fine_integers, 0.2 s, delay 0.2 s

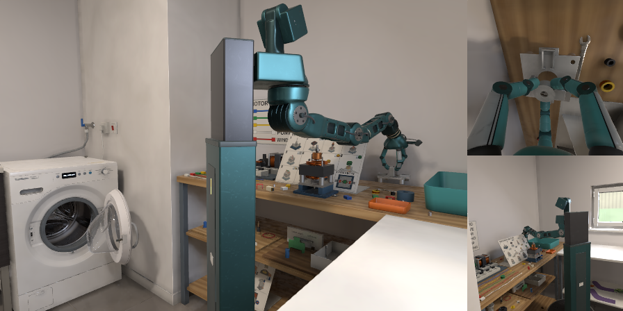R 741 235 105, 14 10 -98, -99 -7 -15, 30, tips 0 -20 151, 17 10 150, -26 15 153. Base. Camera -331 -888 296, 25 96 -10, 97 -25 0
74072,23547,10504,-21777,20228,-616,2977,0,-1976,15105,1663,960,14992,-2650,1530,15298,0,0,0

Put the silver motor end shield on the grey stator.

73969,23512,14303,-21776,20237,-606,1490,-100,124,13905,-833,162,13589,1050,-770,12899,3,0,4
